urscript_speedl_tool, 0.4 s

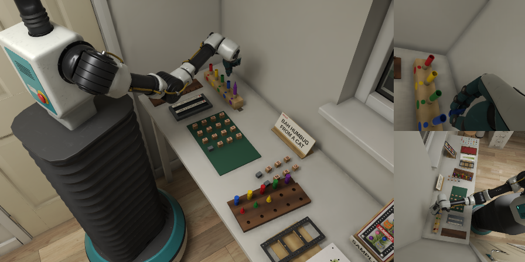R 86 926 1210, 1 100 2, 18 -2 98, 4, tips 15 37 125, 24 56 125, 7 57 126, -10 42 56, -22 41 51. Base. Camera 1850, -5 74 67, 100 7 0

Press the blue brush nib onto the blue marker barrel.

speedl(in_tool([0.000, 0.000, 0.006, 0.00, 0.00, 0.00]), a=5)
rq_move(255)
set_thumb([-0.001, -0.008, 0.004])
set_index([0.000, 0.000, 0.000])
set_middle([0.000, 0.000, 0.000])
set_ring([0.001, 0.002, -0.002])
set_little([0.000, 0.000, 0.000])
set_base([0.000, 0.000, 0.000])
